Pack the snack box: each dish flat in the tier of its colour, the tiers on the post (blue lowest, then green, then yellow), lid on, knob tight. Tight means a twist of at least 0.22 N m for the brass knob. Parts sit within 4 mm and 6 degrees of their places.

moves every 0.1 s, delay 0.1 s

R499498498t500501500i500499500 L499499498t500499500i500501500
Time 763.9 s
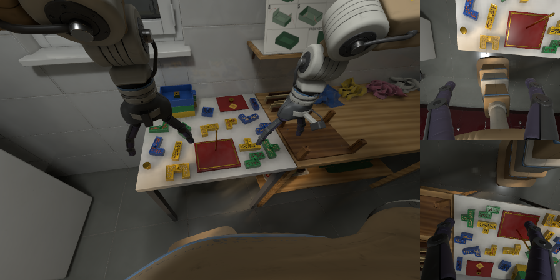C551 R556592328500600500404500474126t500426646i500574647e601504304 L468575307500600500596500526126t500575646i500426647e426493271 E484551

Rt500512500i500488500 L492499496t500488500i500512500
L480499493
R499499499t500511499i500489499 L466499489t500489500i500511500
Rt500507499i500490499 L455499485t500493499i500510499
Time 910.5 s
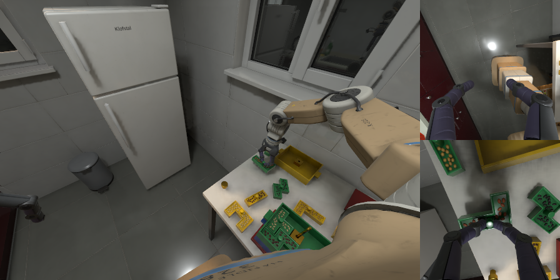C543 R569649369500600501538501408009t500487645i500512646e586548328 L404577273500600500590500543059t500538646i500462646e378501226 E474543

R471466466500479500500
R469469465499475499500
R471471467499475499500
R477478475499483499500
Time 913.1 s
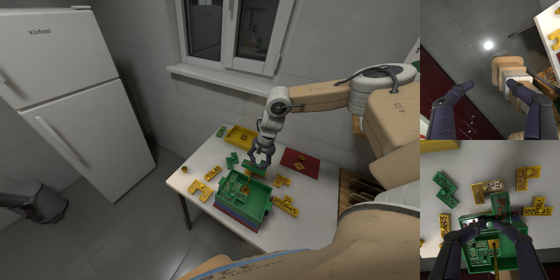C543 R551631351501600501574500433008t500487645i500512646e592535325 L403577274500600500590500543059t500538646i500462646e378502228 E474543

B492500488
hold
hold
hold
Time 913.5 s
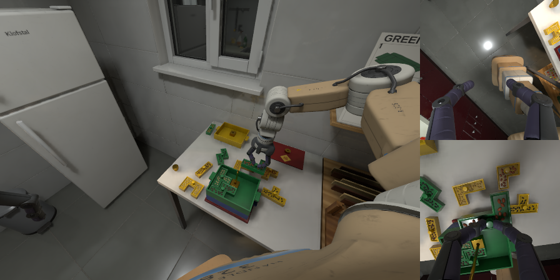C543 R551631351501600500574499433008t500487645i500512646e591535326 L403578274500600499590500543059t500538646i500462646e378502227 E474543

hold
R500496490501497498500
R498494482501494496500
R496493471499486495500
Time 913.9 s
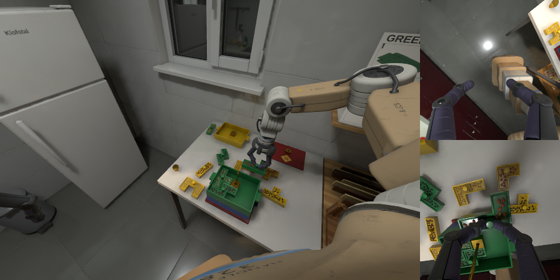C543 R551631349502600501575499434008t500487645i500512646e591535326 L404577273500600500590500543059t500538646i500462646e378501227 E474543

R494493461497478495500
R489494455493473497500
R482494453491474499500
R472496457495492501500 L500499499
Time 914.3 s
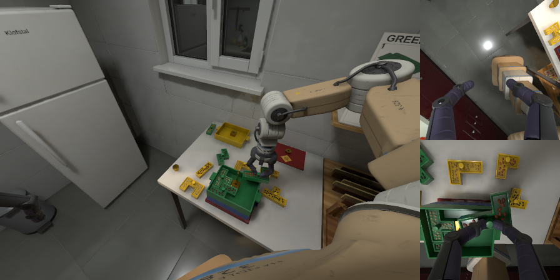C543 R549628335508600498590492458008t500487645i500512646e589533327 L404577273500600500590500543059t500538646i500462646e378501227 E474543

R464500464502514503500e471500510
R463505471505527505500
R467510477505530505500
R478514484503522504500
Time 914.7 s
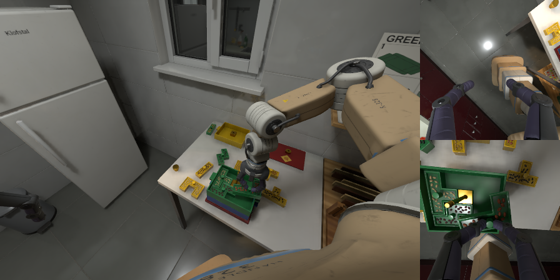C543 R535629319504600498587495450008t500487645i500512646e577534331 L404578273500600500590500543059t500538646i500462646e378502227 E474543

R491514493501510502500
R498509498
R500502499
hold
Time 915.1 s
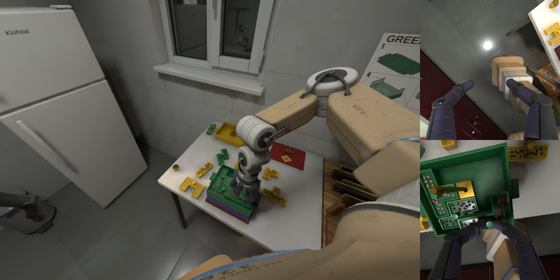C543 R529635316501600500575500433008t500487645i500512646e571539332 L404578273500600500590500543059t500538646i500462646e378502227 E474543

hold
hold
hold
R502499499
R503499499501501500500
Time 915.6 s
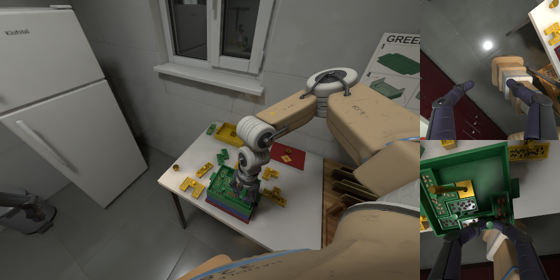C543 R529635316501600500575500434008t500487645i500512646e571539332 L404578273500600500590500543059t500538646i500462646e378502227 E474543

R502498499
R501498499500500500500
hold
hold
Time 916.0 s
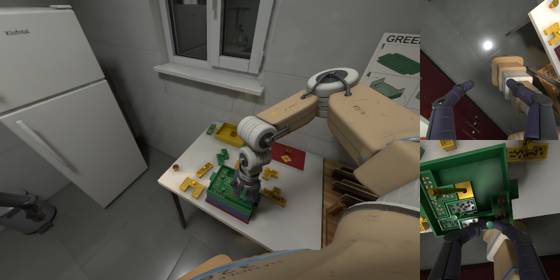C543 R529635316501600501574500433008t500487645i500512646e572539332 L404578273500600500590500543059t500538646i500462646e378502227 E474543

R500501496500500499500
R501503493
R501506494501499499500
R501508497
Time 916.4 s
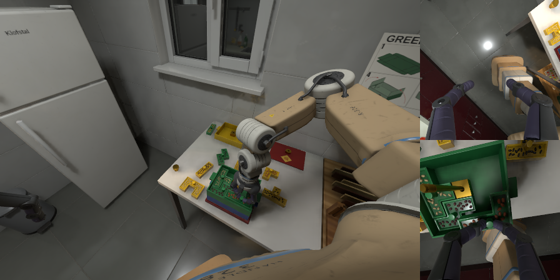C543 R529637314502600501575499434008t500486645i500512646e570541332 L404578273500600500590500543059t500538646i500462646e378502227 E474543

R501511498500500499500
R502513498
R502511498
R501508498
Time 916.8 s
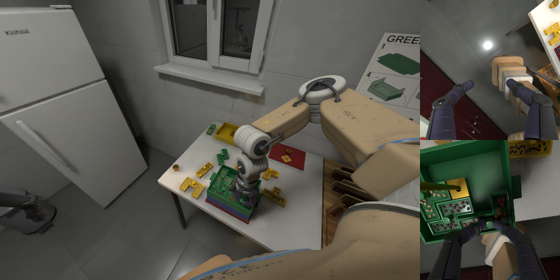C543 R530641314503600501575499434008t500486645i500512646e569544332 L404578273500600500590500543059t500538646i500462646e378502227 E474543

R501504498
hold
hold
Rt500511496i500484493
Rt500504499i500494498
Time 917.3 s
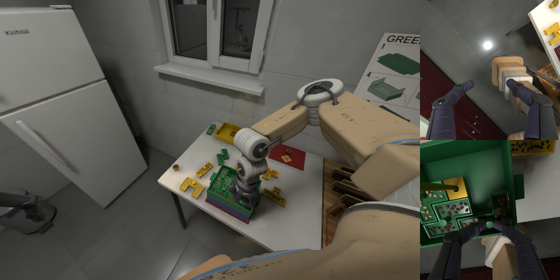C543 R530643314503600501575499434008t500486645i500512646e569546332 L404578273500600500590500543059t500538646i500462646e378502227 E474543

Rt500499500i500501500
Rt500497500i500503500
Rt500496500i500504500
hold
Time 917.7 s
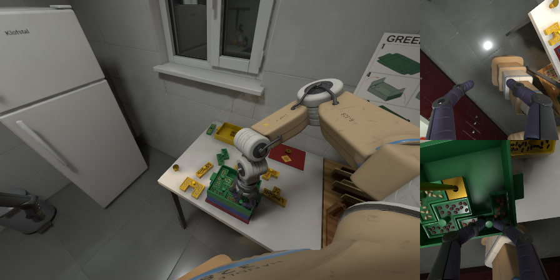C543 R530643314503600501575499434014t500483646i500514646e569546332 L404578273500600500590500543059t500538646i500462646e378502227 E474543

Rt500498499
Rt500500499i500503500
R500497500
R499491501501501500500t500500501
R497483505502503499500
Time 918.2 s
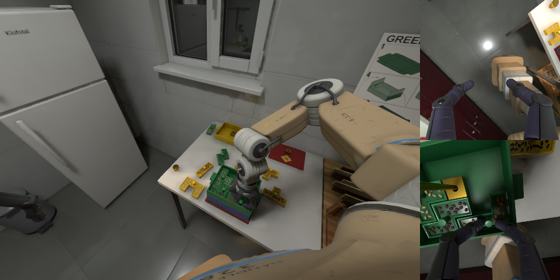C543 R530643314503600501575499434019t500481645i500517647e569545332 L404578273500600500590500543059t500538646i500462646e378502227 E474543

R491479516505509497500i500501500
R485479529509516495500e468475501 Le501500501
R480484540513520494500e456474499
R479490546515520494500e454482496
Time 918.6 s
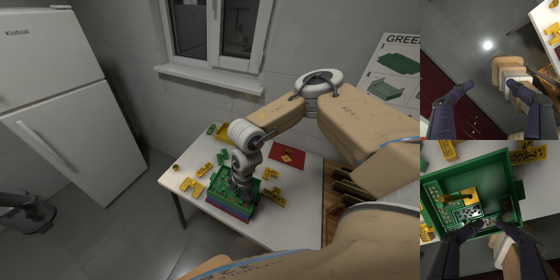C543 R525635323509599510562502422021t500481646i500519647e557535333 L404577273500600500590500543059t500538646i500462646e378501227 E474543

R480495550514514495500e462493495
R485499550510503496500e476499496
R491501552504488498500
R495504553499475499500e508506502
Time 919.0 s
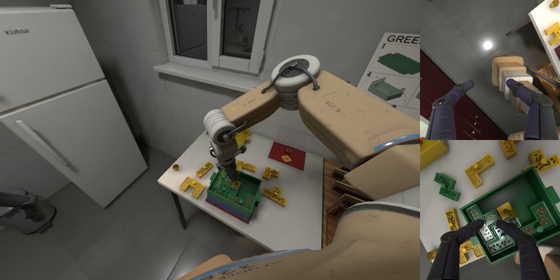C543 R519633343518596523550511414021t500481646i500519647e548533331 L404577273500600500590500543059t500538646i500462646e379501227 E474543

R500509555497464498500e516514504
R503514552498458498500e516520504
R506519551502456497500e517525502 Le500502502
R506522548505457497500e513528501
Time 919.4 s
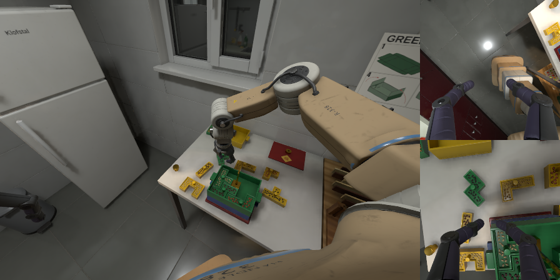C543 R517638368508596526588506452021t500481646i500519647e553540332 L404577273500600500590500543059t500538646i500462646e379501226 E474543

R506524545508459496500e509528499
R506524540510464495500e503529498
R505521528508475496500e500524496
R504516516506483498500e499520498
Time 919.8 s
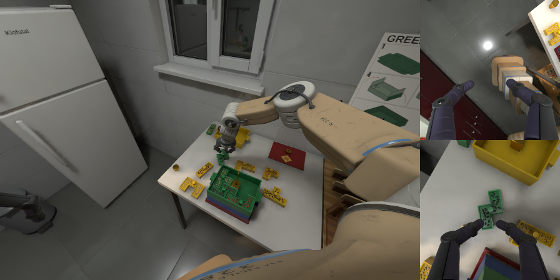C543 R518647385498593536600503499021t500481646i500519647e555549332 L404577273500600500590500543059t500538646i500462646e378502227 E474543

R502509506504491499500e500512498
R502503501
hold
hold
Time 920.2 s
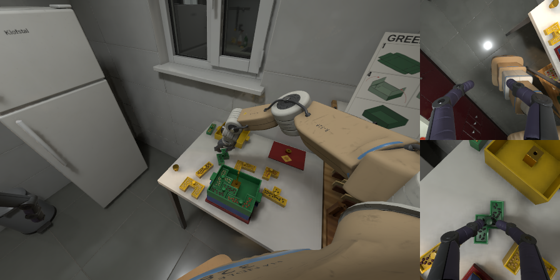C543 R519651390494591540599500515021t500481646i500519647e555553331 L404577273500600500590500543059t500538646i500462646e378501226 E474543

hold
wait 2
R502499497
hold
hold
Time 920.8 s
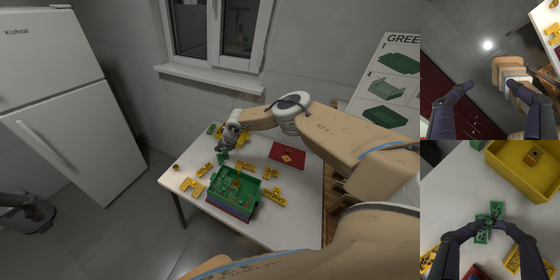C543 R519652390494591540599500515021t500481646i500519647e556553331 L404577273500600500590500543059t500538646i500462646e379501227 E474543

R500498499
hold
R500502499
R500510498500501500500
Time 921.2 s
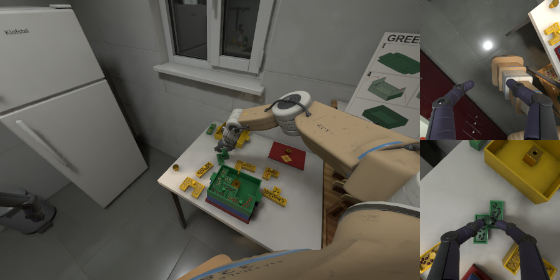C543 R519652390494591540599500515021t500481646i500519647e556553331 L404577273500600500590500543059t500538646i500462646e378501227 E474543

R500515498
R500515499
R501511498
hold
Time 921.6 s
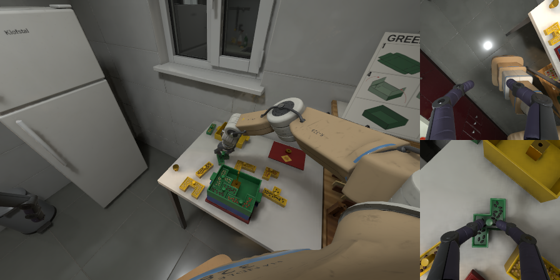C543 R519658390494592540599500514021t500481646i500519647e552558330 L404577273500600500590500543059t500538646i500462646e379501227 E474543

hold
R501499499
Rt500505500i500495500
hold
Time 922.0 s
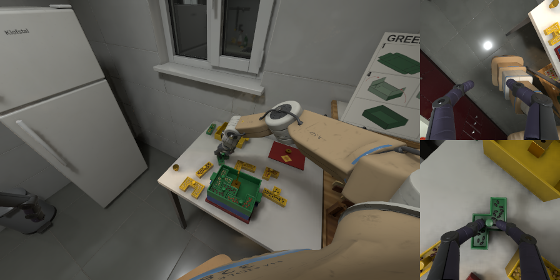C543 R519659390494591540599500514021t500481646i500519647e552559330 L404577273500600500590500543059t500538646i500462646e378501227 E474543

Rt500505500i500495500
Rt500506500i500495500
Rt500505500i500499500
R501499498t500501499i500497499
Rt500506497i500489495
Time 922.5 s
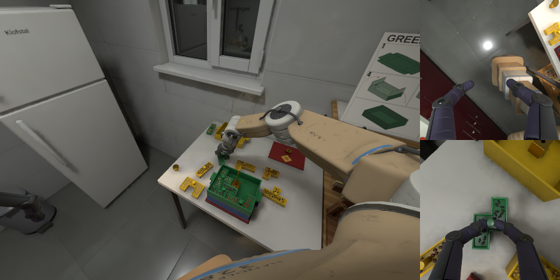C543 R519659390494591540599500514011t500488647i500516647e552559330 L404577273500600500590500543059t500538646i500462646e379501227 E474543

Rt500511494i500480491
Rt500513494i500480491
Rt500508497i500487495
Rt500506498i500490496
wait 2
R501489498
R502479497
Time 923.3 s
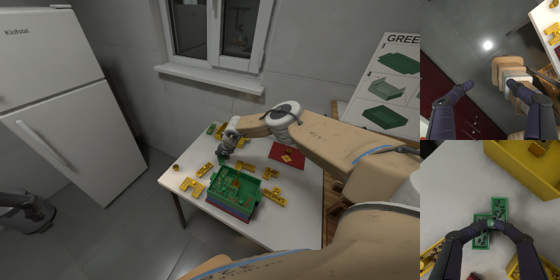C543 R519659390494591540599500514009t500488646i500514646e552559329 L404577273500600500590500543059t500538646i500462646e379501227 E474543

R506467492500502499500t500507497i500489496
R510458484500504498500
R516456473500506497500t500509496i500487495
R522461465500507496500t500510496i500484494
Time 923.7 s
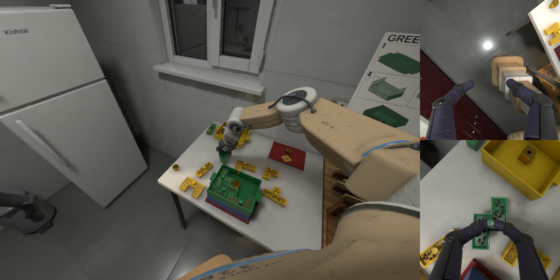C543 R521647386497591541599499511009t500488646i500514646e559549332 L404577273500600500590500543059t500538646i500462646e379501226 E474543

R526466460500509495500t500512495i500482492
R528472457500510495500t500513494i500480491
R528475454500509496500t500515493i500479490
R528478452500508498500
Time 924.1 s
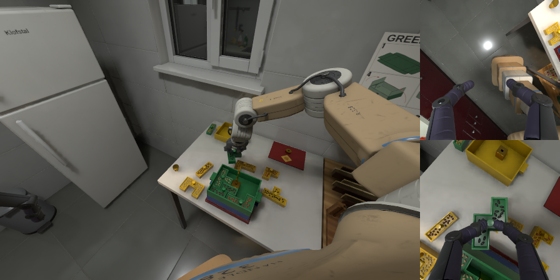C543 R533631368508591541600493498008t500488646i500513646e573537332 L404577273500600500590500543059t500538646i500462646e378501227 E474543

R525483451499507502500e519485495
R522487449498507506500e521483494
R515493445497511507500e503487498
R506500443497517506500e475489504
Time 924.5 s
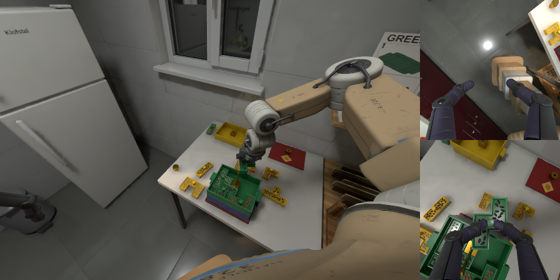C543 R541625350507591541599497490008t500488646i500513646e580533330 L404577273500600500590500543059t500538646i500462646e378501227 E474543

R492510451499524502500e430494508
R483517460501527497500e403498503
R485520474501520496500e423505496
R493518488500510498500e463510495
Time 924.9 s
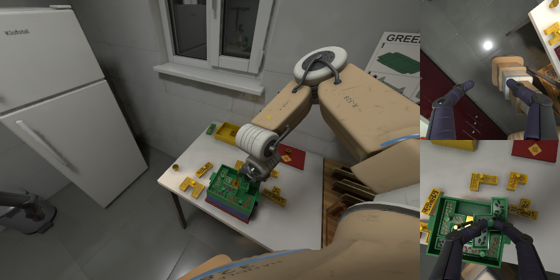C543 R539629330515592537591501460008t500488646i500513646e554530332 L404577274500600500590500543059t500538646i500462646e378501227 E474543

R500511495e491509499
R502503498500501500500e498503500
Re500501500
hold
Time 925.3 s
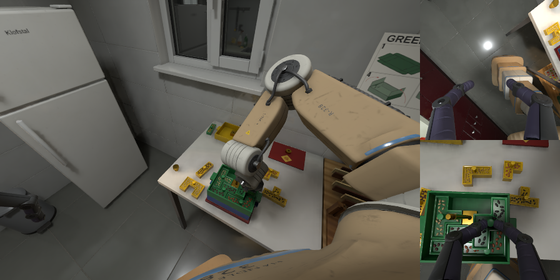C543 R538635327520591536587500451008t500488646i500513646e545533331 L404577273500600500590500543059t500538646i500462646e378501227 E474543

R501499499
R504500499
R507503500
R506506500
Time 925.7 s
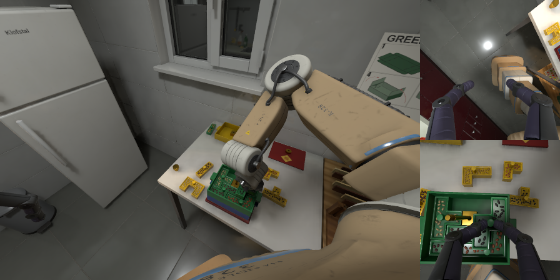C543 R539635327520591536587499451008t500488646i500513646e546533331 L404577273500600500590500543059t500538646i500462646e379501227 E474543

R503508500
R502511499
R502513498
R502511498
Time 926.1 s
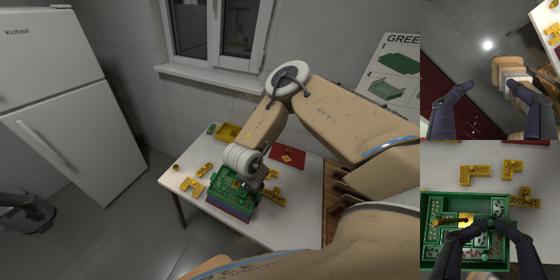C543 R540639328520591536587500451008t500488646i500513646e547537331 L404577273500600500590500543059t500538646i500462646e379501227 E474543

R502508499
R503504499
hold
R502500498
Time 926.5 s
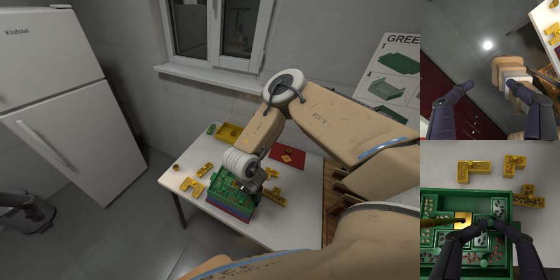C543 R540643328520591536587500451008t500488646i500513646e547540331 L404577273500600500590500543059t500538646i500462646e379501227 E474543

hold
Rt500511495i500484493
Rt500504499i500494498
Rt500499500i500501500
Rt500497500i500503500
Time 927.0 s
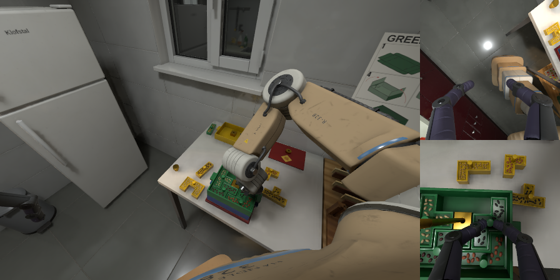C543 R540643328520591536587500451009t500487646i500513646e547541331 L404577273500600500590500543059t500538646i500462646e379501227 E474543

Rt500496500i500505500
Ri500505500
Ri500506500
Rt500498499i500507501
Rt500499499i500508501
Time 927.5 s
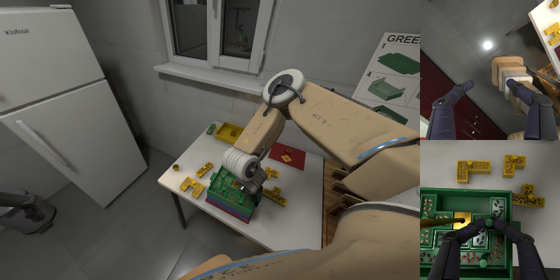C543 R540643328520591536587500451014t500483646i500513645e547540331 L404577273500600500590500543059t500538646i500462646e379501227 E474543

Ri500508502
R502498499i500509502
R503492499
R506485501500499500500i500508502
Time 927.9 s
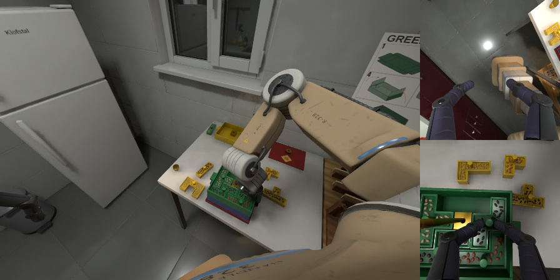C543 R540643328521591536587499451018t500482645i500516646e547540331 L404577273500600500590500543059t500538646i500462646e379501227 E474543

R516482507502498499500i500503501
R528484514504499499500t500499501i500498500
R534491520502502501500i500496500
R534498522499505502500i500496499
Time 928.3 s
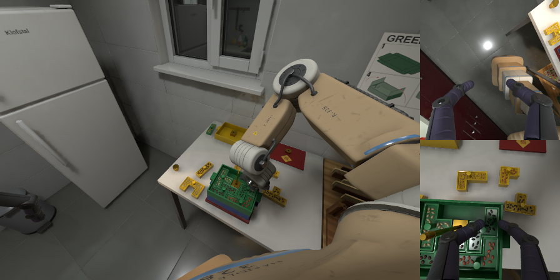C543 R547636331521590538588500453024t500482645i500523647e554535333 L404577273500600500590500543059t500538646i500462646e379501227 E474543

R528501519498505501500e555502496
R519502513498503500500e540508495
R509501506
hold
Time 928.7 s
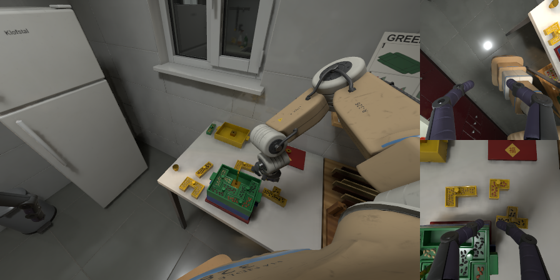C543 R558637339522591534585500447021t500481646i500519646e576535331 L404577273500600500590500543059t500538646i500462646e378501227 E474543

hold
R500498498
hold
B503498507
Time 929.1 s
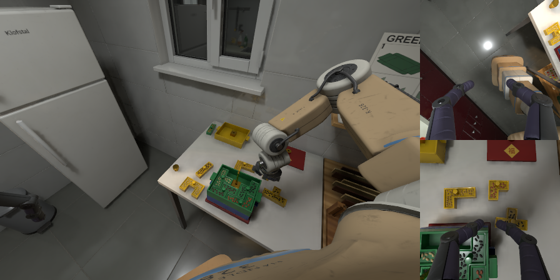C543 R559637340522591534585500447021t500481646i500519646e577535331 L404577273500600500590500543059t500538646i500462646e378502227 E474543

B509496519
B516493533
B522491547
R500500501499501500500 B527489558
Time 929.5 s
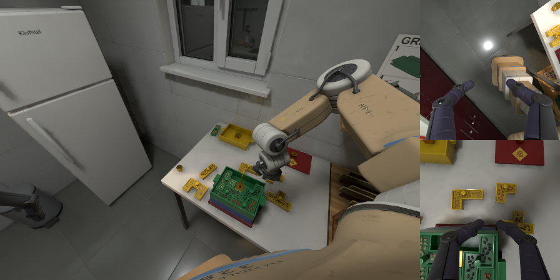C543 R558637340522591535585500447021t500481646i500519646e575536335 L403577274500600500590500543059t500538646i500462646e378502227 E474543

R500499499 B531487566
R500498498500500500500 B534486571
B536486575
B535486575
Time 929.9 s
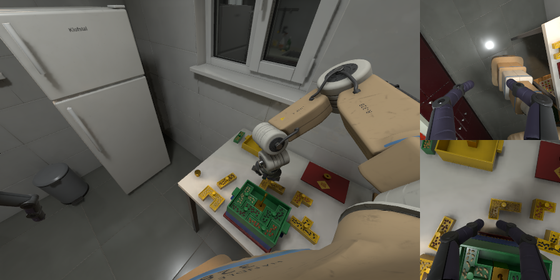C543 R558637340522592534585499447021t500481646i500519646e577535331 L404577274500600500590500543059t500538646i500462646e378502227 E474543

B534486572
B532487567
B527489557
B522491548
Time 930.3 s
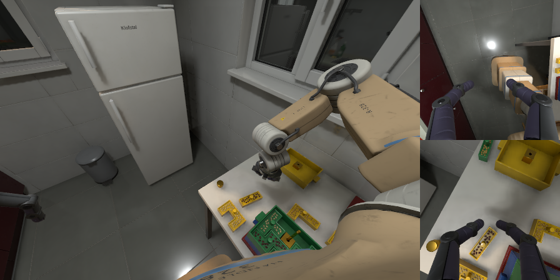C543 R559637339522592534585499447021t500481646i500519646e577535330 L404577273500600500590500543059t500538646i500462646e378501226 E474543

B517493536
B511495523
hold
hold
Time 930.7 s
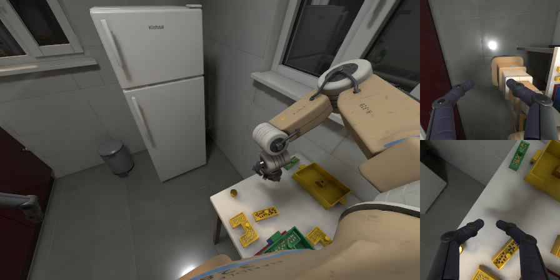C543 R559637339522592534585499447021t500481646i500519646e578535330 L404577273500600500590500543059t500538646i500462646e378501226 E474543

hold
hold
hold
hold
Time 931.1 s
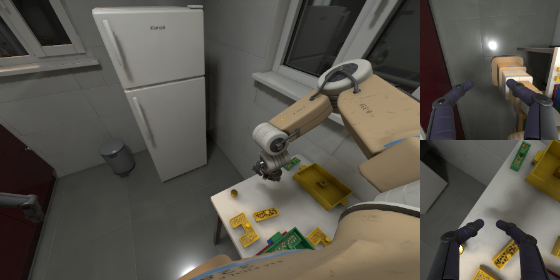C543 R559637340522591534585500447021t500481646i500519646e577535331 L404577273500600500590500543059t500538646i500462646e378502227 E474543

hold
hold
R506500503500501500500e511504497
R513502508500503501500e524508494
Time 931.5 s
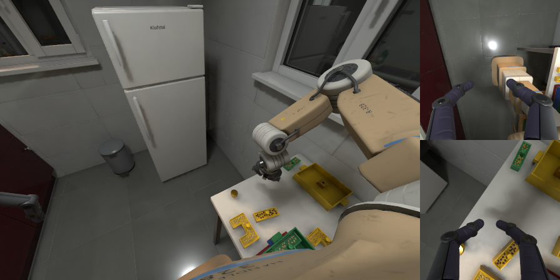C543 R559637339522592534585499447021t500481646i500519646e577535331 L404577273500600500590500543059t500538646i500462646e378502227 E474543

R523505514500504501500e535510491
R530506519500503500500e539512485
R536508523500502500500e542515479
R540509526500502499500e540517478
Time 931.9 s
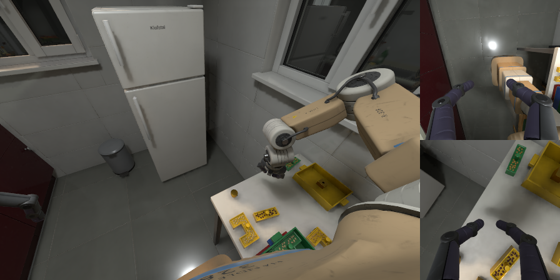C543 R567639345523592532582499443021t500481646i500519646e591539327 L404577273500600500590500543059t500538646i500462646e378501227 E474543

R541509527500502499500
R541508527500502499500
R540508527
R539508526501501500500
